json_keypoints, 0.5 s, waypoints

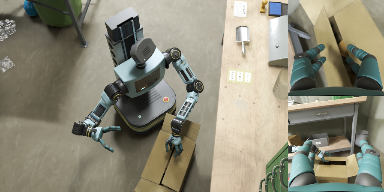R 372 -402 708, 77 63 -11, 62 -78 -10, 112, tips 19 -66 131, 19 66 131, -19 66 131, -19 -66 131. L 528 -104 334, 40 -47 -79, -92 -21 -34, 54, tips 19 35 131, 19 -35 131, -19 -35 131, -19 35 131. Camera 1070 -520 2370, -44 22 -87, 56 82 -8
{"right": {"points": [279.8, -478.0, 721.4, 331.0, -351.2, 714.7, 412.9, -453.4, 701.3], "thumb": [18.6, -65.8, 131.2], "index": [18.6, 65.7, 131.2], "middle": [-18.6, 65.7, 131.2], "ring": [-18.6, -65.7, 131.2]}, "left": {"points": [480.2, -47.9, 428.4, 493.8, -111.7, 321.1, 562.0, -95.8, 346.0], "thumb": [18.6, 35.3, 131.3], "index": [18.6, -35.3, 131.2], "middle": [-18.6, -35.3, 131.2], "ring": [-18.6, 35.2, 131.2]}}

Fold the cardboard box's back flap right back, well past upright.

{"right": {"points": [279.8, -478.0, 720.9, 331.0, -351.2, 714.3, 413.0, -453.4, 701.0]}, "left": {"points": [505.3, -32.9, 410.2, 519.6, -96.5, 302.8, 588.0, -80.8, 328.6], "thumb": [18.6, 35.1, 131.2], "index": [18.6, -35.3, 130.8], "middle": [-18.6, -35.3, 130.8], "ring": [-18.6, 35.2, 130.8]}}
